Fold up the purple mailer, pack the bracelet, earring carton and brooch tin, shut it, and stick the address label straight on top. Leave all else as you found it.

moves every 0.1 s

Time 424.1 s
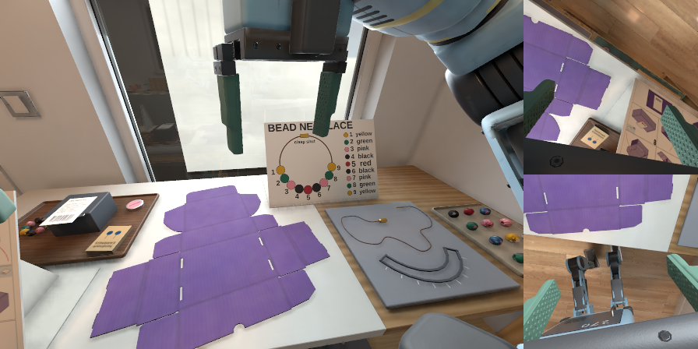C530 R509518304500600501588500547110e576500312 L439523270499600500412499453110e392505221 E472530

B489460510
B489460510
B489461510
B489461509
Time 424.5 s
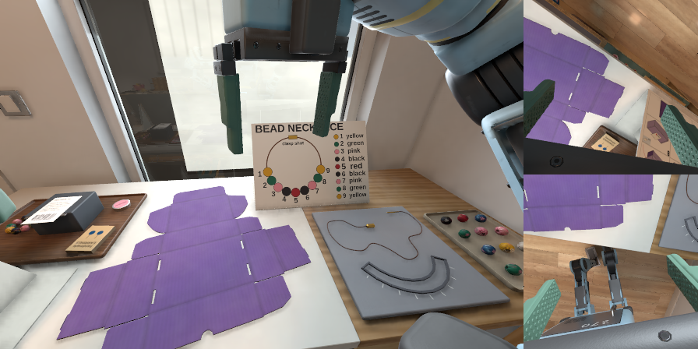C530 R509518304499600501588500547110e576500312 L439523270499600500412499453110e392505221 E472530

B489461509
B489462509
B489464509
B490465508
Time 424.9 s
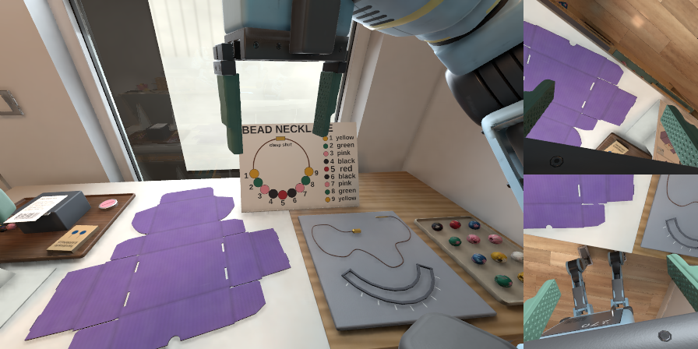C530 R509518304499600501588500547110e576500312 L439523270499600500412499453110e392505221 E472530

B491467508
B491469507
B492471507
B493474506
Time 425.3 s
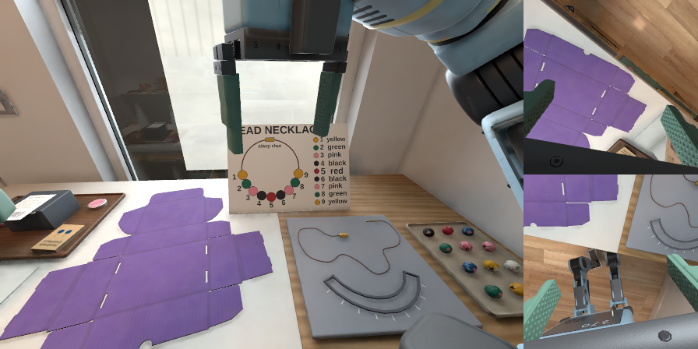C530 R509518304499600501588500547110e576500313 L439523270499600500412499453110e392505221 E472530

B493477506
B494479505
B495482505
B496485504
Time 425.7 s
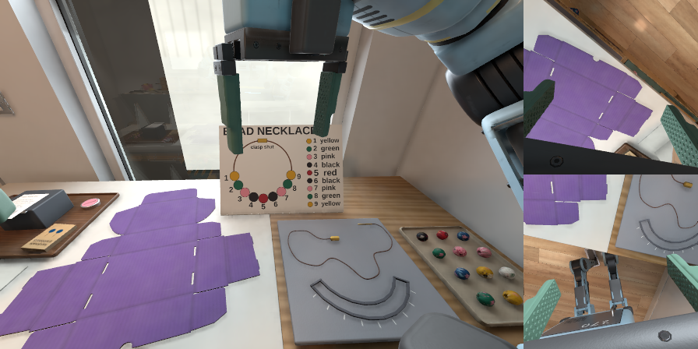C530 R509518304499600501588500547110e576500313 L439523270499600500412499453110e392505221 E472530

B496488503
B497492502
B499495501
hold
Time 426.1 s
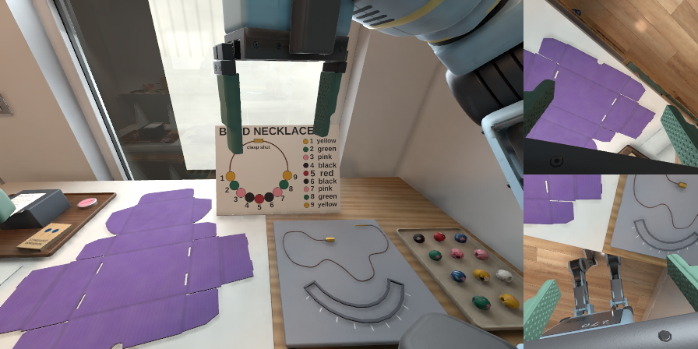C530 R509518304499600501588500547110e576500313 L439523270499600500412499453110e392505221 E472530

hold
hold
hold
hold
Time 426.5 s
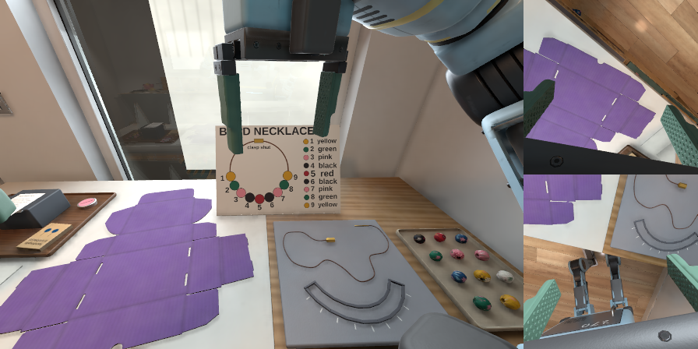C530 R509518304500600501588500547110e576500313 L439523270499600500412499453110e392505221 E472530

hold
hold
hold
L498503532515508499500
L495504563529515499495
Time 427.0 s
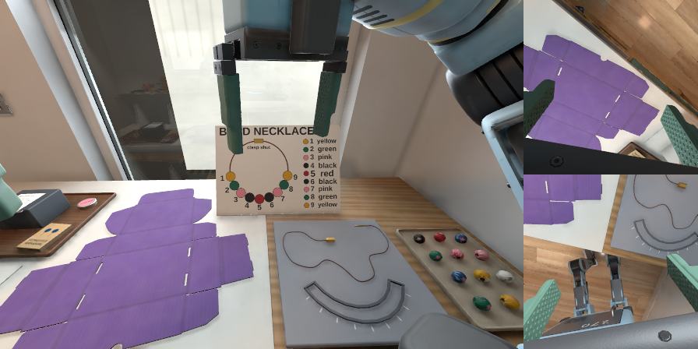C530 R509518304499600501588500547110e576500313 L438523275500600508410504457110e392506222 E472530

L490499575535519502500e493516505
L487491574537521507500
L484482568537521512500
L483477562536520516496
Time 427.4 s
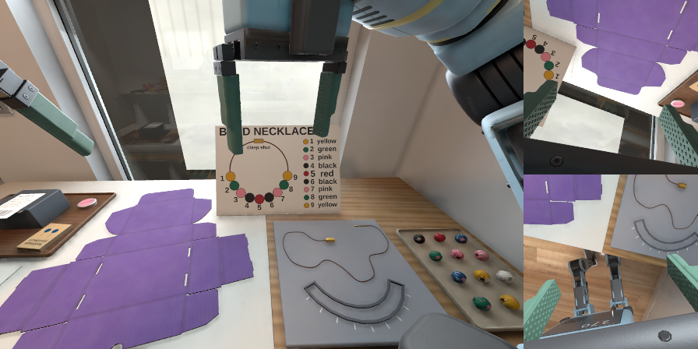C530 R509518304499600501588500547110e576500313 L433521305502583555401509489105e389513224 E472530

L483472555535519520500e493512498
L484469547534518524500e493510496
L486465538532517527500e493511496
L488464532530515529496e494511497
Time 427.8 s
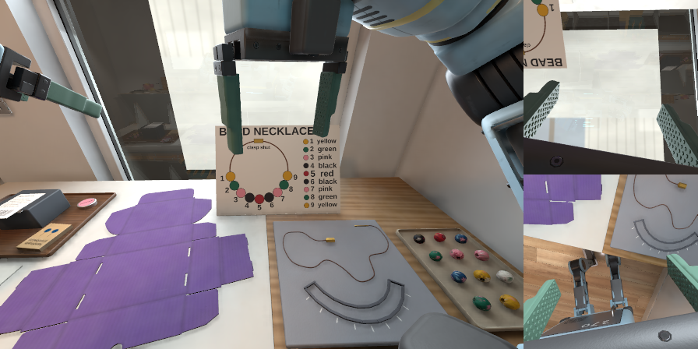C530 R509518304499600501588500547110e576500313 L426508326499549587404475513101e386518224 E472530

L491465526529513531500e495508497
L494466519528512533500
L498468512527511534500
L501470508526510535497
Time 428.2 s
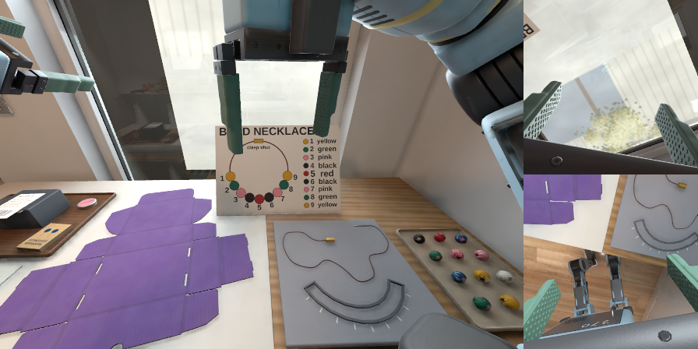C530 R509518304499600501588500547110e576500313 L423494335502511599430429510097e384522222 E472530

L505473504525508536500
L507477501524507536500
L511482497523506537500
L514486494522505538497
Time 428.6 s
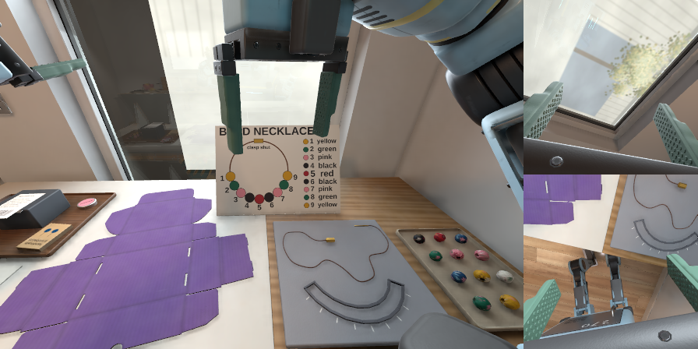C530 R509518304499600501588500547110e576500313 L426483336515481597476404485094e383525221 E472530

L517492491522505538500
L518497490522504537500
L519503488521504537500
L521507487521504537496
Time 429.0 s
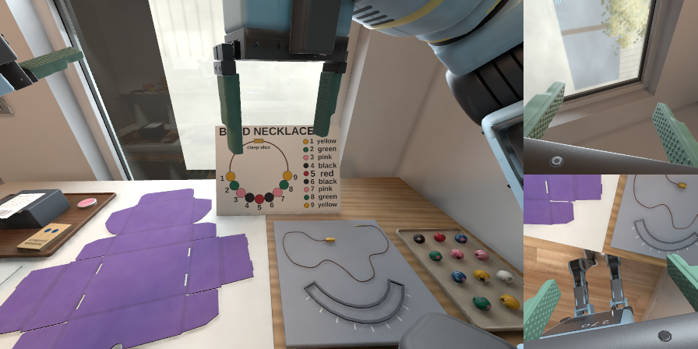C530 R509518304499600501588500547110e576500312 L434481332536466587528415455091e381529220 E472530

L521513486521504537500
L521519486521504537500
L520525486520504537500
L519531486520505538497
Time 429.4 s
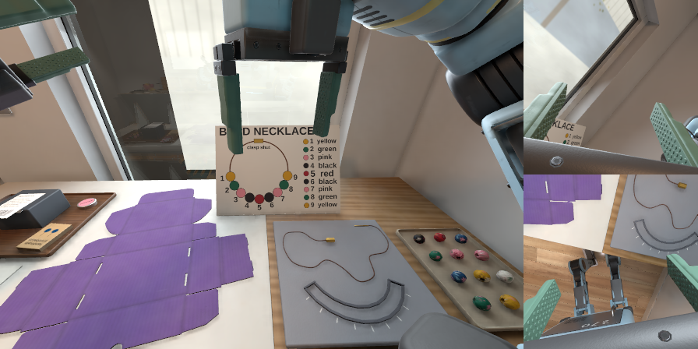C530 R509518304499600501588500547110e576500313 L443489326559469574562459433087e380534220 E472530

L516537486520506538500
R498504500500500500493 L514541486519507537500
R488525500500502500500 L511546486519508537500
R477547499499505501492 L508551486519509538497
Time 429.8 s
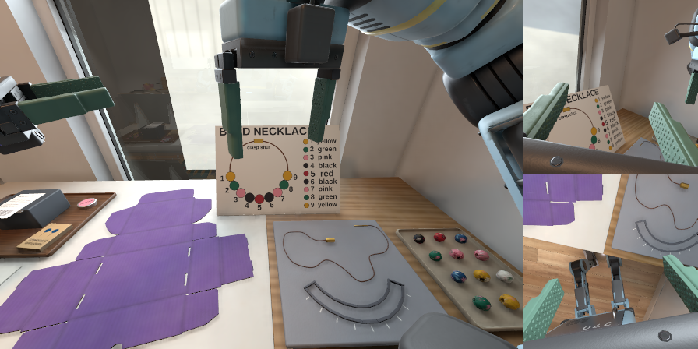C530 R507522304499600501589500546103e575502314 L449506320578489561562517424084e379539219 E472530

R472559499499506501500e490518512 L502556486518510538500
R472560499499506502493 L498558486516511538500
R472558498500506502500 L492560485515512538500e498498495
R472559498499506502494 L487563484514514538496
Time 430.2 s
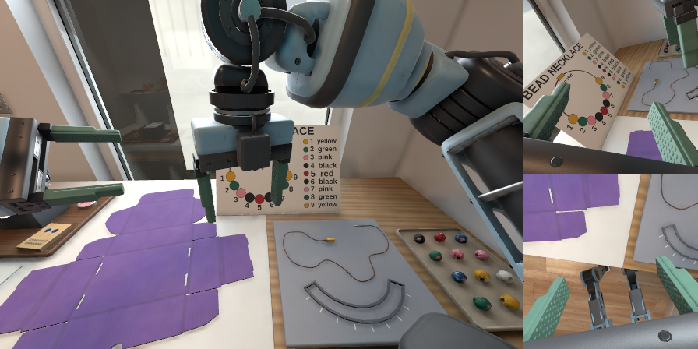C530 R495547304497600500593502538089e570510319 L449531314584522550527563427081e377542217 E472530

R471559499499505502500 L480565483512516538500
R471560499499505501493e477523509 L473566483510518539500
R471559499500506501500e476522507 L467564482508519538500
R472558499500506502493e474525506 L462561480505520537496
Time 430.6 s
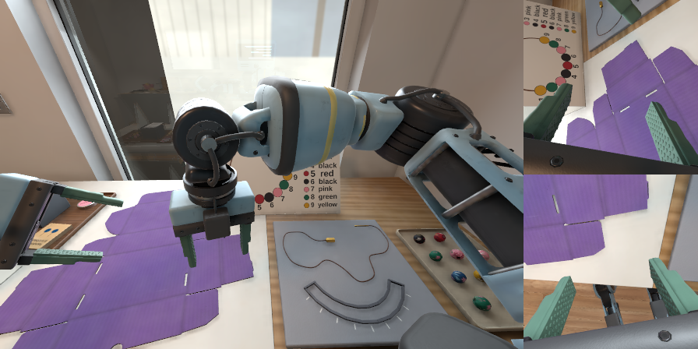C530 R482572303496600499595504530076e560520323 L438559307571560537469573440077e376542214 E472530

R472558499500506502500e474527505 L457556477502521536500
R474555499500506502500e475526503 L451551476500521535500e499493496
R483535499 L447547474496522534500e499492495
R493512500 L444541472494522533497e499493495
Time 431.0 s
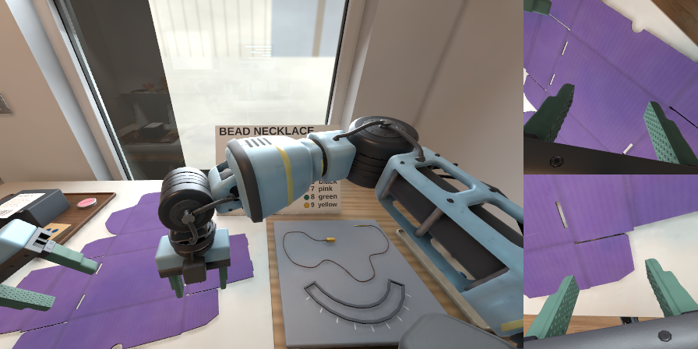C530 R472594303494600498597506523069e550530324 L418582296540590519421544458073e376540212 E472530

R499500501500500501500 L445534471491521530500
L450525473490518526500
L469514483493510516500
hold
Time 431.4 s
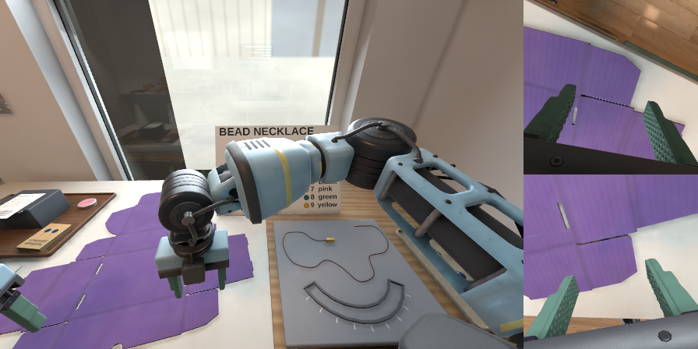C530 R472594303493600498597507523069e550531324 L399593286509600502403509477070e375539210 E472530

L500500500
L501499501500500500500
hold
L501500500 E502502
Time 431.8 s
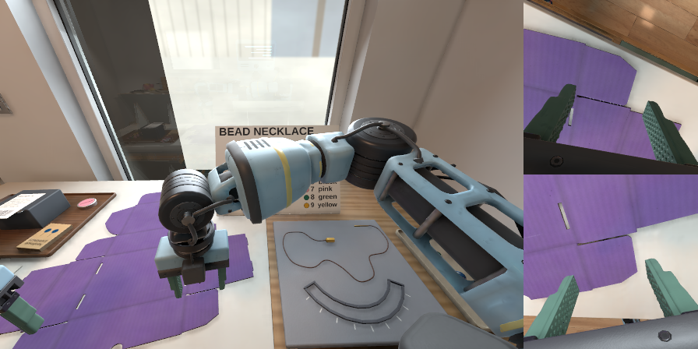C530 R472594303493600498597507523069e550531324 L398594286507600501403507477070e375539210 E472530

E514518
E535544
E554567
E559573
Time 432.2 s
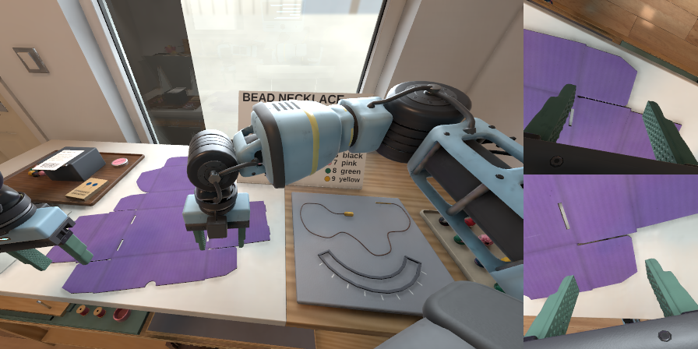C538 R481591307493600499599507512069e560528320 L405591298507600501401507488070e374536226 E478538

E545556
hold
hold
hold
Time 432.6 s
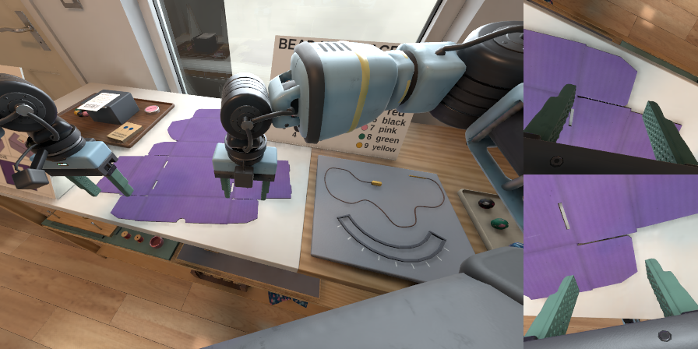C549 R493587312493600500600507496069e574524312 L417587315507600500400507504070e375532248 E487549

hold
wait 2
R500514498 L500514500
R501526497 L501526501
R501529497 L501529501
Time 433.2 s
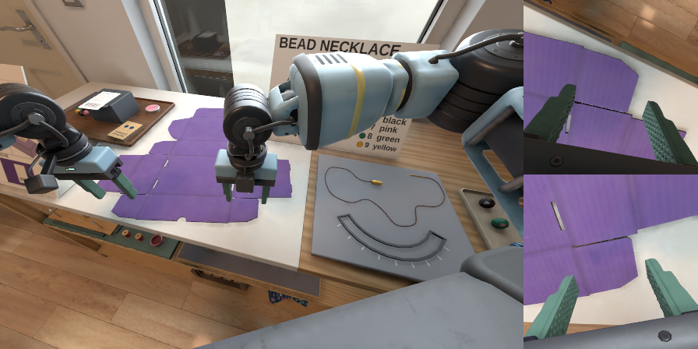C549 R493592312493600500600507496069e573527313 L417592315507600499400507504070e375535249 E487549

R500523498 L501522500
R500516498 L500517499e501503502
R500510499 L500511500
R500506501 L500505500
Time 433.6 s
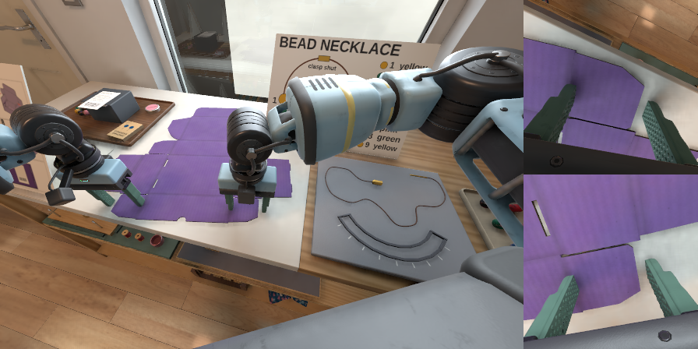C549 R493599311493600500600507496069e573530313 L418599315507600500400507504070e375536250 E487549

hold
hold
R498503501 L501502500
R496501501 L503501500
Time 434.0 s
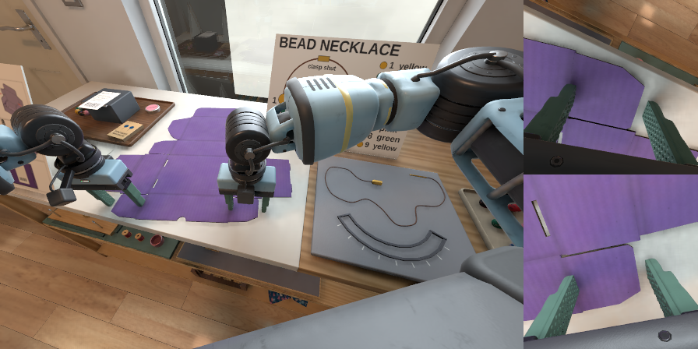C549 R493599311494600500600506496070e572530313 L418599316506600500400506504070e375536250 E487549

R494500501 L505500500
R493500501 L507500500
R494500501 L507500500
R495498501 L506498500
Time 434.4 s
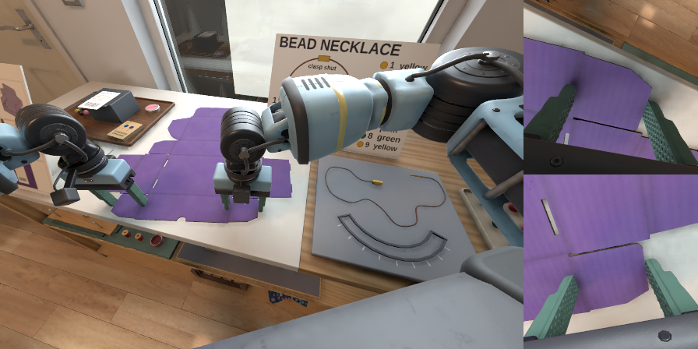C549 R491599311494600500600506496070e570531313 L420599315506600500400506504071e376536250 E487549

R495495501 L505495500
R495491500 L505491500
R494486500 L507487500
R493484500 L508485499
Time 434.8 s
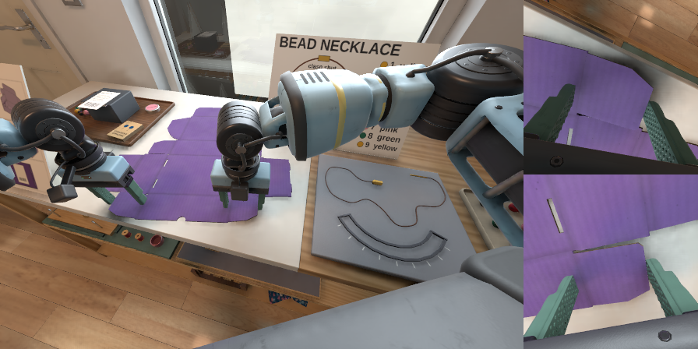C549 R490596311495600500600505496071e570529313 L420596315506600500400506503072e376535251 E487549

R496488500500499502500 L509489497500500499500
R500495500500498502500e503496500 L511496494500499499500
R505499499500496502500e508495498 L514499490500497498500
R509499499500494502500e512498499 L517500485500494498500
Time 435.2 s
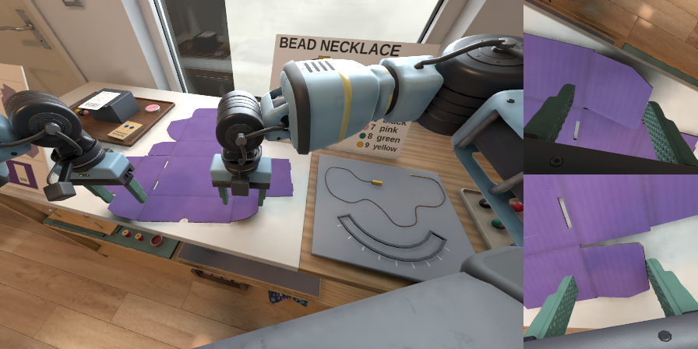C549 R492593311494600500600506499071e571527313 L423593313505600500400505501072e376534250 E487549

R512499499500492502500 L521500481500493498500
R514499499500491502500 L523500479500492498500
R514499498500491502500 L524500479500492498500
R514499498499491502500 L525500479500491498500
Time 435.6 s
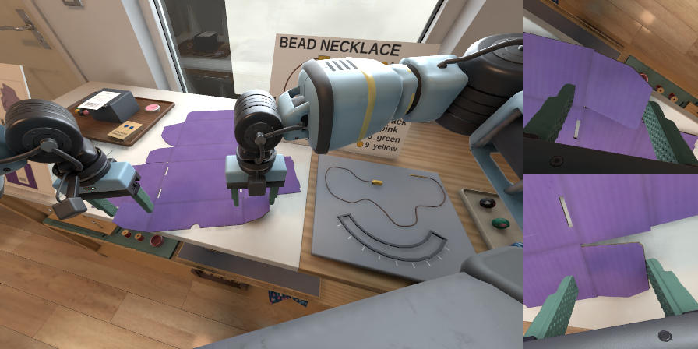C549 R498593311494600500599506511071e578527312 L430593305505600501401505489072e375533249 E487549

R513499499499492501500 L523500481500492498500
R510500499500493501500 L521501484500494497500
R506500499500495501500 L516501489500496497500e501497501
R502498499499497502500 L513499493500497498500
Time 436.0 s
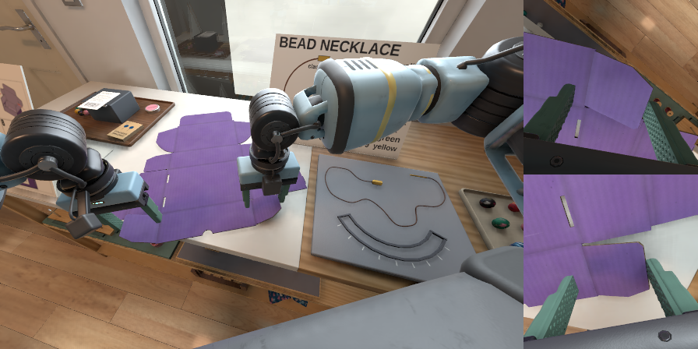C549 R503592311495600499598505520071e583527311 L437592299505600502402505480072e375532249 E487549

R492490497499498502500 L515491499
R483482496499499503484 L520483503500500497484
R480483496499500505500 L520483504501500494500
R481487496498500509468 L519487504502500490477
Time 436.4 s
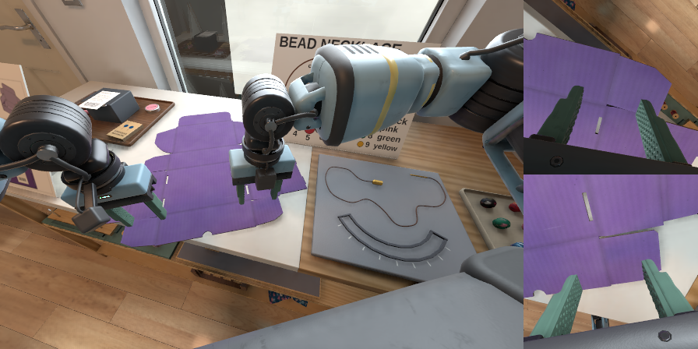C549 R499587310491600498597509522055e581525311 L445587298509600502403509479056e378530252 E487549

R482493496497500514500e510507500 L517494504503500486500
R485499497496500517479e518512499 L515500504503499483478
R487505497496500519500 L514505503504500481500
R488510496496500518500 L513510502504500481500
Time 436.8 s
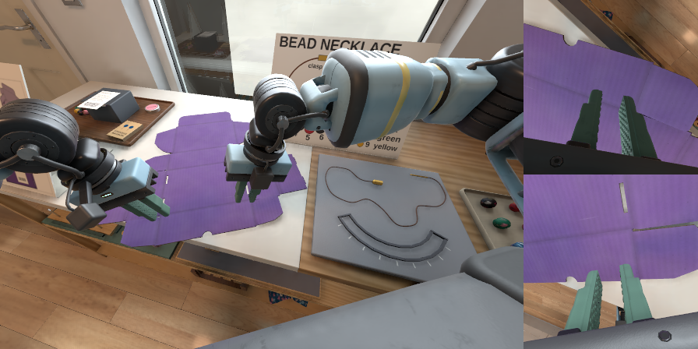C549 R492586308468595493592533521020e587530311 L451586300532595507408532479020e374534247 E487549

R487511497496500518500 L513511502504500481500
R487515497496500518500 L514515502504500482500e493517487
R488519497497500514500 L512519502503500487500e496515492
R491521497498500508500 L510521502502500492500
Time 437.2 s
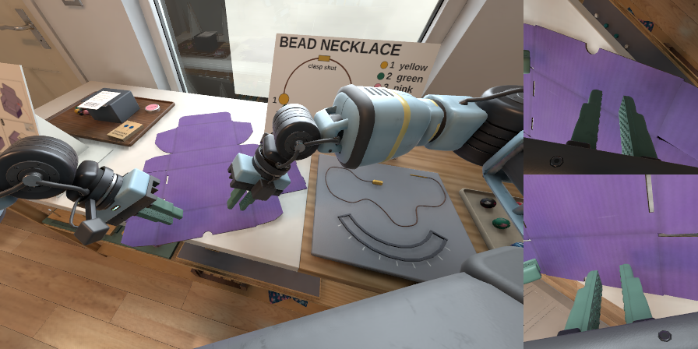C549 R486592307446584488581555519020e593542310 L457592301553584512418555482020e371542242 E487549

R495515498 L505515501
R499503500 L501503500500500500500
R504486501501500496500 L496486499499500505500
R508474503502500491500 L492473498498500509500
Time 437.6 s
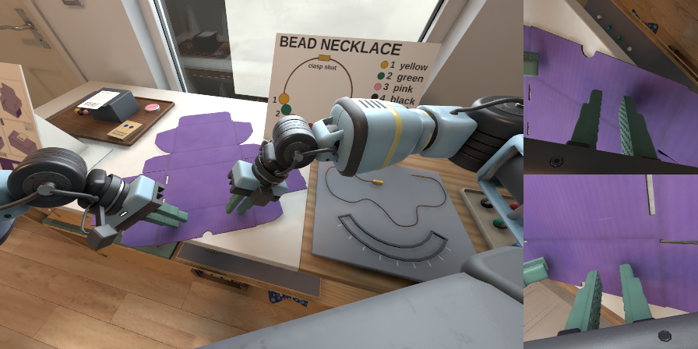C549 R486593307446583487581555518020e593543310 L457593301554584512418555482020e371543243 E487549

R513472503504500486500 L486472498497500514500
R517477504504500483504 L482477497496500517504
R520476505504500481500e487465501 L480476497496500519500
R520475505504500482500e488465498 L480475496496500518500
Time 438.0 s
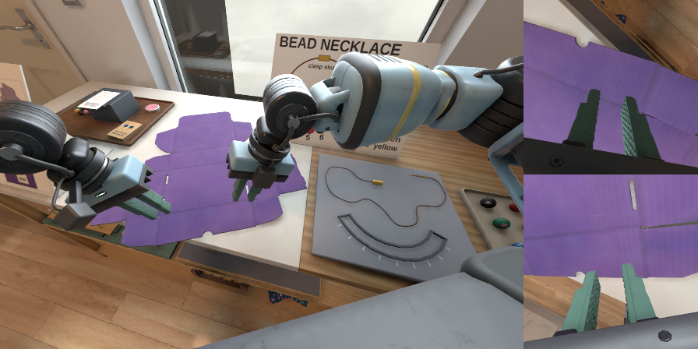C549 R493582308467594493592534521024e588530311 L451583300533594507408534480024e374534246 E487549

R512482503502500489500 L487482497498500511500
L495494499499500504500
R500499501500500499500
hold
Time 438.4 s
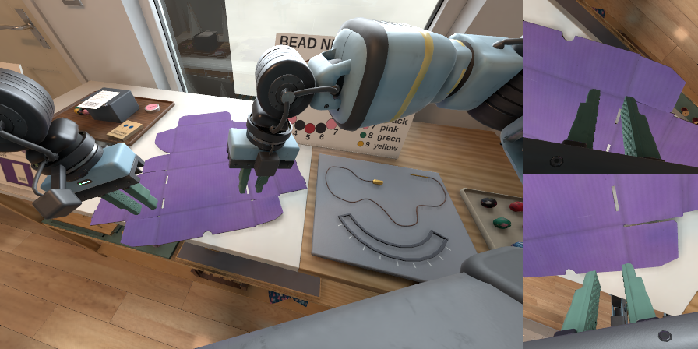C549 R496577309476597494595524521024e586524310 L447578299524597505405524479024e375529247 E487549

hold
hold
R510514502501500496520 L488514498499500504521
R520528504502501492540 L475528495498501508540e495504494
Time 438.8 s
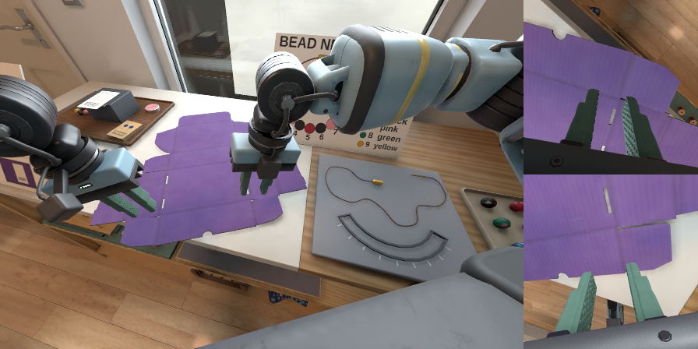C549 R499582310480598495596520521040e586524310 L444582299520598504404520479033e374530247 E487549

R524534504502501490500 L469534494498501510539
R523533504502501490523 L471533495498501510529
R518531503502500493500 L480531496498500507500
R510527502501500496500 L489526498499500504500
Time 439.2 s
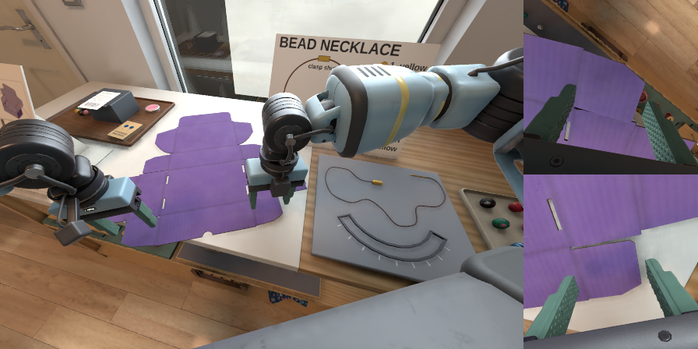C549 R507596311492600499597508521070e588529311 L433596297508600501403508479069e372534244 E487549

R504518500 L496517500
R499509500 L500510500500500501500
R495503499 L505503501
R492501498 L508500501
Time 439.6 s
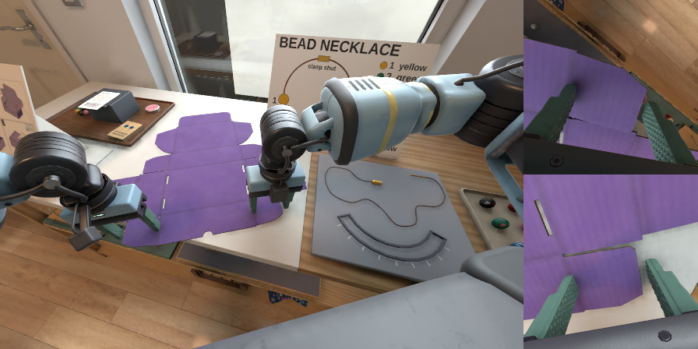C549 R506599311493600499598507520070e587532311 L434600297507600501402507479069e373537246 E487549

R491500498 L508499502
R492498498 L506498502
R495495499 L504495501
R495491499 L504491501
